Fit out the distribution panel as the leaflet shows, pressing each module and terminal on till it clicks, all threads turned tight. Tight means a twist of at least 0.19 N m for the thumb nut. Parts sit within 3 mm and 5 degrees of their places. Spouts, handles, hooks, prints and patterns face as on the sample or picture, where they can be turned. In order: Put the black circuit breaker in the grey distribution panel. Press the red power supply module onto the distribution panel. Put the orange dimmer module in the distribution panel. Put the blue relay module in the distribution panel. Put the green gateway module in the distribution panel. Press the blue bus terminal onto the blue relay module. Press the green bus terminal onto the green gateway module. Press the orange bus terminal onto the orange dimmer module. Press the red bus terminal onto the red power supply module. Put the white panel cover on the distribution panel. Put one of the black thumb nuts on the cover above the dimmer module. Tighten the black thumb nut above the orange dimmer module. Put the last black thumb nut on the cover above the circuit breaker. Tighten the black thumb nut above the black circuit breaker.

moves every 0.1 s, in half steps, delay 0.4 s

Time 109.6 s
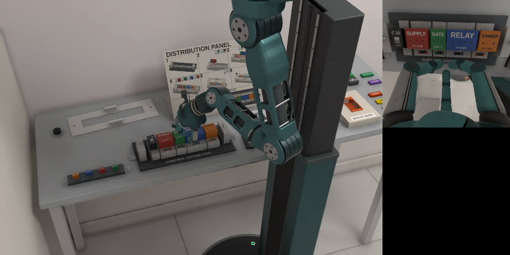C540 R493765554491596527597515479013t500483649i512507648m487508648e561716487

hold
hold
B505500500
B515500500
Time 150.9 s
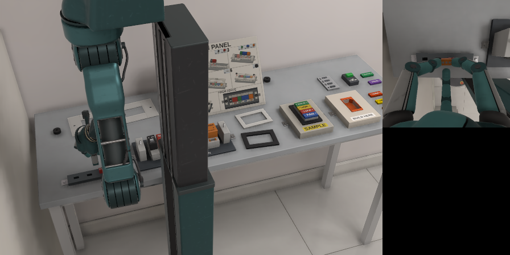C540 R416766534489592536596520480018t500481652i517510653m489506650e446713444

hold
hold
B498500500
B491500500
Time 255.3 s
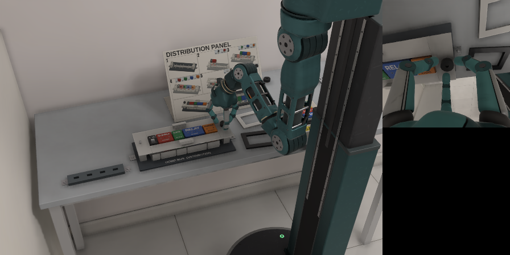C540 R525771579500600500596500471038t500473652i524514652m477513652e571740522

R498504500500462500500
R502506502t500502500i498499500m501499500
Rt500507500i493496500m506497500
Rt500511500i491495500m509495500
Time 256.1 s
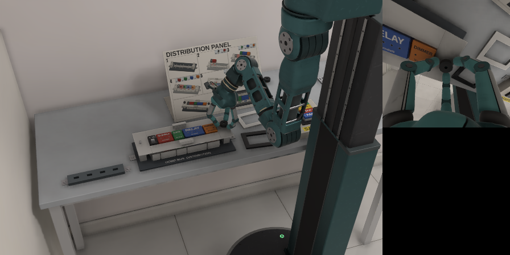C540 R525771580500600500598500521028t500478652i519511653m481511652e568740528

Rt500511495i486492492m513492493
Rt500510496i486492493
hold
hold
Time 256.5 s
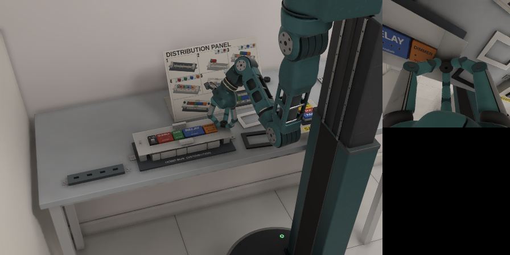C540 R525772580500600500598500520023t500480651i517510651m483510651e568740528

hold
hold
R502498500
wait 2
R502498498500520500500
R502498498500540498500
R502498498500552498500t500512495i485491492
R502498498500554500500t500513494i483489490m516490491
R502498498500556500500t500515492i481488488m519489489
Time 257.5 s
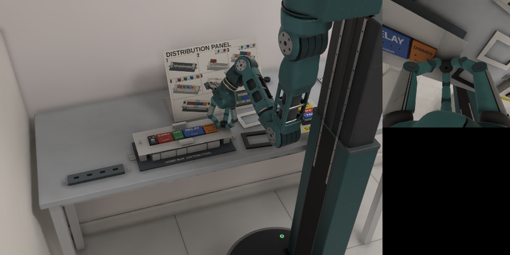C540 R525772580500600500599500516023t500479651i517510651m483510651e568740527

R502498498500556500500t500516492i480487487m520488488
R502498498500558500500
R502498498502558500500t500515492
R500498498502558500500m519489488
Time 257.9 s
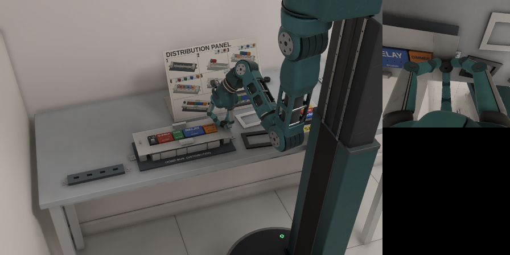C540 R525772580500600500598499480023t500480651i517510651m483510651e570740523

R500498500502554500500
R498498502500536500500t500518492i481488489m517490490
hold
Ri482488489m516490490
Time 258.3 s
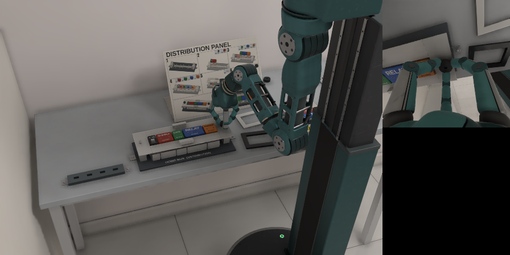C540 R525772579501600500583499445022t500479651i516509651m485509650e573740519

Rt500518491i482488489m516490489
R500500500500500500500i482488489m517489489
Ri482488489m516489489
Ri483487489m516489490
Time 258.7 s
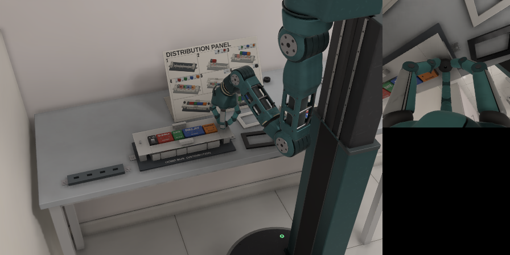C540 R525772579500600500575499433022t500478652i516509651m485509650e573740518

Ri483487489m516489490
Rt500515493i485489491m514491492
Rt500506498i494495497m506496497
Rt500499500i501500500m499500500
Rt500499500
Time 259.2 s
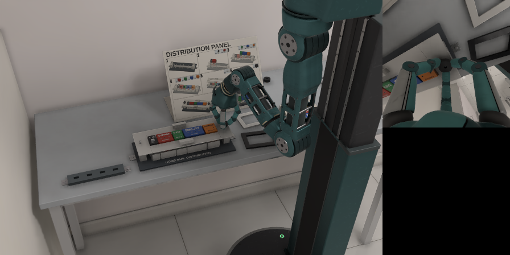C540 R525772579500600500575500434022t500478652i516509651m485509650e573740518

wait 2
R502484506500504500500t500500499i501500500m500500499
R509470513502506500500t500493500i508504500m492505500
R529470536508510501500t500491500i509505501m490506501
R550486558512514501500t500494501
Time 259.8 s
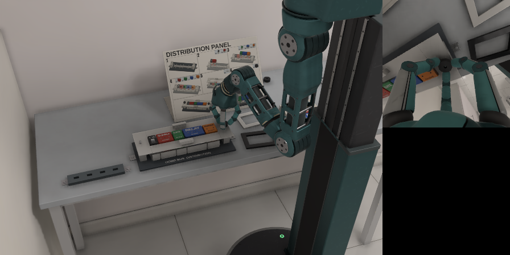C540 R525772579500600500575500434026t500476652i518510651m483510651e573740518

R568492577514520501500
R576490585516522501500m499501501
R579488588518522503500
R579488588518520503500
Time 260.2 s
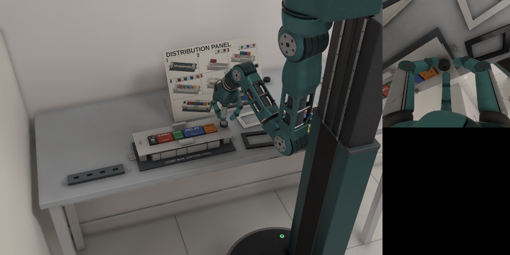C540 R529767584500600503571502430041t500469652i524514651m476514651e572740519

R579490588518518501500
R577490591518518501500
R575490593518518503500
R573492595518516503500
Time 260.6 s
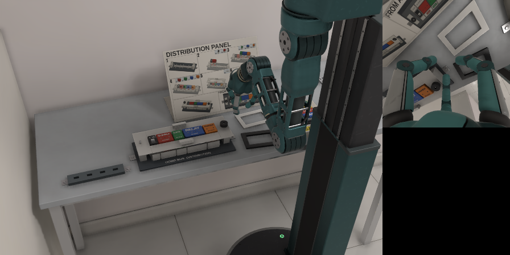C540 R544765601499599514560512421045t500469652i526515652m473516652e570740523

R569494595516514503500
R565496597514514503500
R560498602512512503500
R554500606510510503500
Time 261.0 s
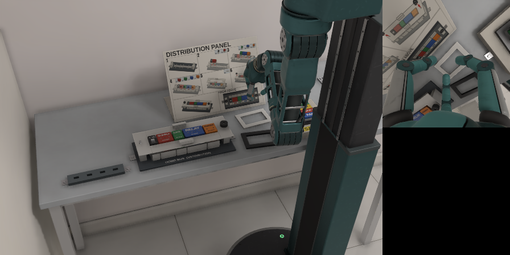C540 R560763620500597526549523416045t500469652i526515652m473515653e571739532

R544504609510508503500
R534508612511508507500
R520512613513508515500
R510514608518510521500
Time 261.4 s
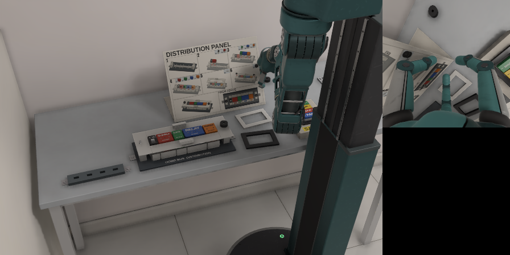C540 R574762641500594535541531414045t500469652i526515652m473515653e574736546

R497522588518510525500
R491530565518508523500
R491544535511506515500
R495554512507504508500
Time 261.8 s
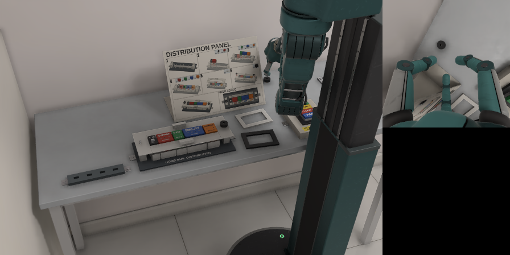C540 R581764664496591542533541415045t500469652i526515652m473515653e578729562

R496552500
R498540498
R498522500
R498508500
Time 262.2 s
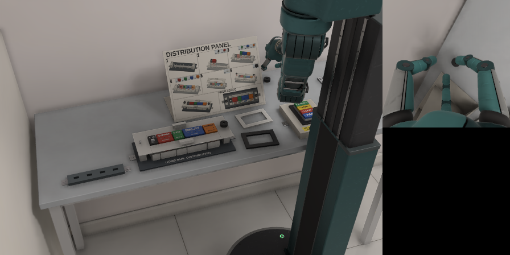C540 R580771676487585550522552418045t500469652i526515652m473515653e579726567

hold
hold
R496512500500498500500
R492524503500496500500
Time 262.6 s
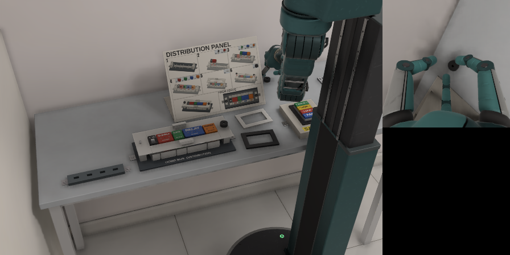C540 R579778676486585551522553418045t500469652i526515652m473515653e579726568

R490530503
R492528503500498500500
R496526500
R500522500
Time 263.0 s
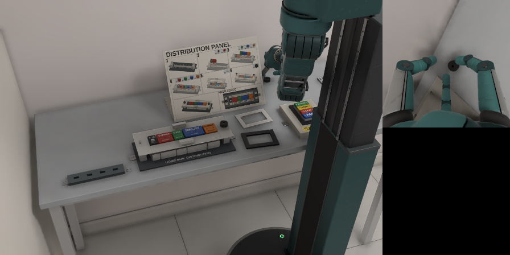C540 R579780676486585551523553418045t500469652i526515652m473515653e579725569

hold
R500504498
R500502498
Rm499501500
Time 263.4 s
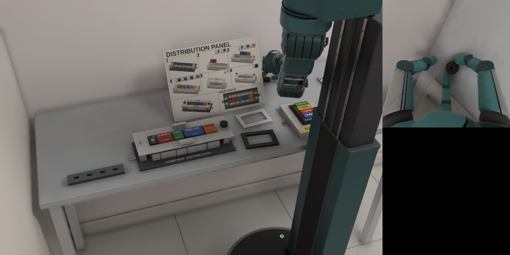C540 R578785676485585551524553419045t500469652i526515652m473515653e580723571

Rt500503500i499499500m502499500
Rt500505500i497498500m504498500
Rt500505500
Rt500505500i497498500m504498500
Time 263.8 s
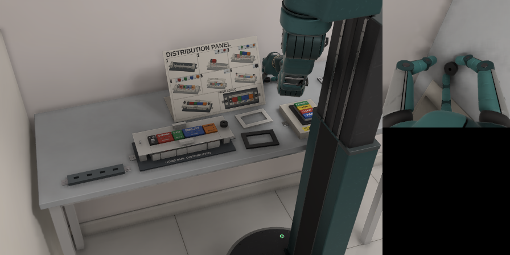C540 R578786676485585551524553419044t500469652i526515652m474515652e580723572

Rt500505500i497498500m504498500
hold
Ri497498500
Ri499499500
Rt500504498i495497498m506497497
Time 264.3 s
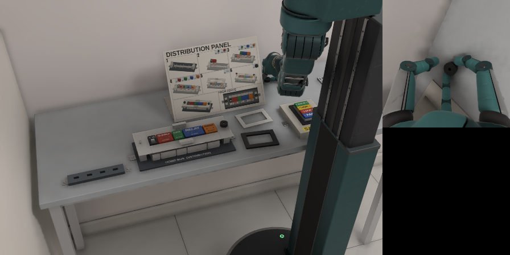C540 R578786676485585551524553419034t500475652i523513652m478513652e580723572

R500500500t500507497i491495496m510494495
Rt500507497i490494496m511494495
hold
hold
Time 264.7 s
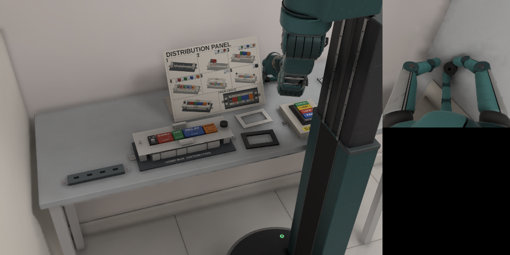C540 R578786676485585551524553419030t500478652i522512652m479512653e580723572

R500482500
R500462500m509495496
R500436500500498500500i491495496
R500418496498496500500
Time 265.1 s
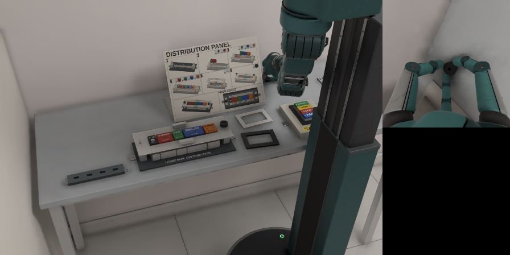C540 R578786676485585551524553419023t500485649i521512652m482511651e580723572

R497412480492482503500m508495496
R495418462486468507500
R496438446479452512500
R493454434475442514500
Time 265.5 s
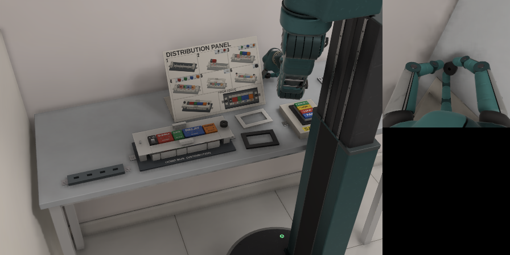C540 R578777676485585551524553419023t500486649i521512652m482511651e579726568

R487462429475436514500
R480466423477434516500
R470468414479434516500
R459468407481436515500
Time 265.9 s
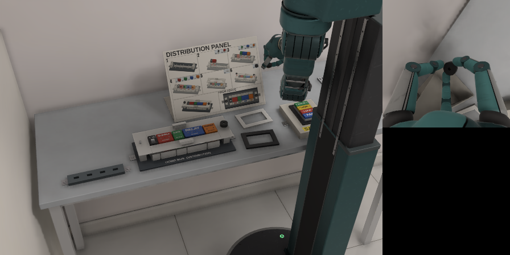C540 R576763667470588536542546422023t500486649i521512652m481511651e585724570

R447470404485438517500
R437472404487442517500
R423480409491450517500
R411488414495456514500
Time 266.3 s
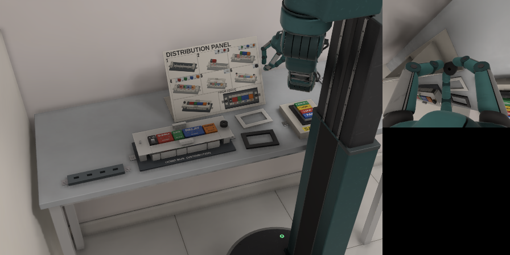C540 R571756650452588505569541440023t500486649i521512652m482511651e589719575

R406494417497460514500
R406496419499464514500
R404500425501466514500
R402504427503468512500
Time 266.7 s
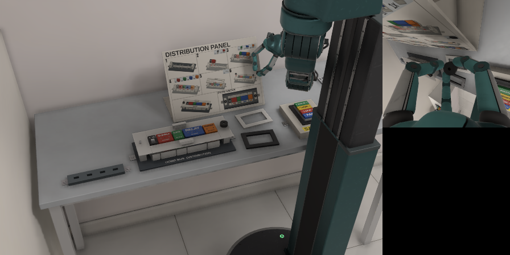C540 R557751631447582480582545465023t500486649i521512652m482511651e584722573

R401506431503468512500
R401508431505468510500
R399508431507468510500
R399510433507466510500
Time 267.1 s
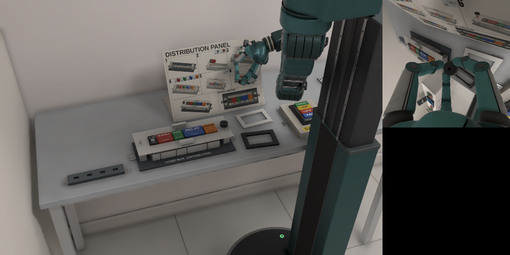C540 R538751615447578466584552487023t500486649i521512652m482511651e575727566

R399510433507466510500
R399510433507466508500
R399510433509466507500
R399510433511466507500
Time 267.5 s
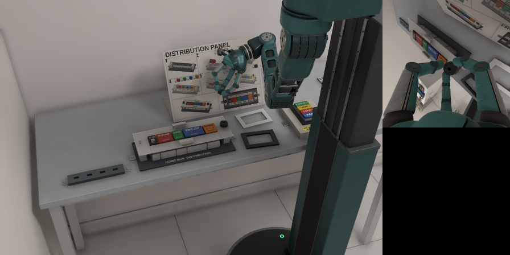C540 R517752600451576458582557508023t500486649i521512652m482511651e565730561

R399512433511468509500
R399512433511468507500
R399512433513468507500
R397510431515468507500
